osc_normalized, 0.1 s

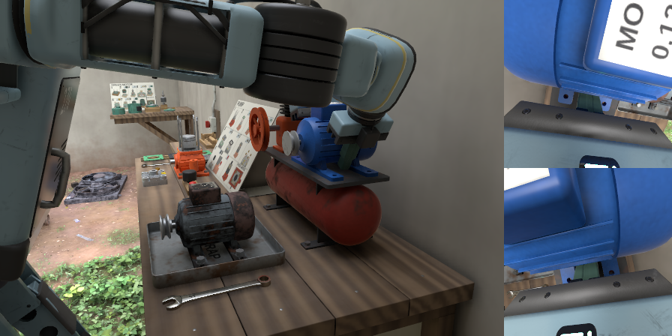R 618 -61 185, 2 49 -87, 100 -4 0, 0. L 619 40 197, 0 -34 -94, -100 3 -1, 0. Base. Camera 185 -695 378, 32 91 -26, 94 -34 -2

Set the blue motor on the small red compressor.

[-0.005, 0.001, -0.008, 0.000, 0.000, 0.000, 1.00, -0.003, 0.000, -0.007, 0.000, 0.000, 0.000, 1.00, 0.000, 0.000, 0.000]
